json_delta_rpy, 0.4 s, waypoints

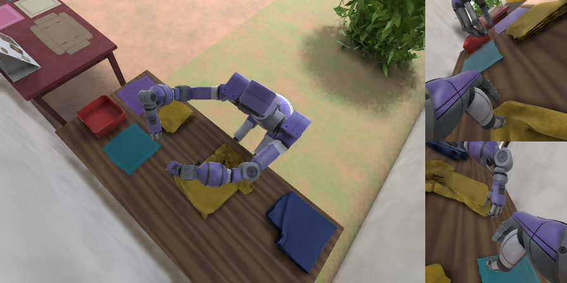R 553 -342 133, 0 0 -100, 57 82 0, 37, tips 15 20 124, 21 72 126, 4 72 125, -13 73 122. L 619 -138 38, 2 3 -100, -13 99 3, 37, tips 15 -21 125, 21 -73 125, 4 -73 126, -13 -73 122. Base. Camera 817 210 1196, -36 -26 -89, -67 74 6

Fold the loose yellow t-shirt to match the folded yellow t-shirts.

{"right": {"position": {"x": -0.1, "y": 0.0, "z": 0.0}, "thumb": {"thumb_x": -0.6, "thumb_y": -0.5, "thumb_z": 0.1}, "index": {"index_x": -0.7, "index_y": 0.2, "index_z": -0.7}, "middle": {"middle_x": 0.0, "middle_y": 0.1, "middle_z": 0.0}, "ring": {"ring_x": 0.0, "ring_y": 0.1, "ring_z": 0.0}}, "left": {"position": {"x": -1.1, "y": -1.2, "z": -25.6}, "rotation": {"roll": 0.6, "pitch": 1.4, "yaw": -3.3}, "thumb": {"thumb_x": 0.1, "thumb_y": 0.6, "thumb_z": 0.4}, "ring": {"ring_x": 0.0, "ring_y": 0.1, "ring_z": 0.0}}, "base": {"forward": 0.1, "left": -0.1, "turn_left": 0.0}}
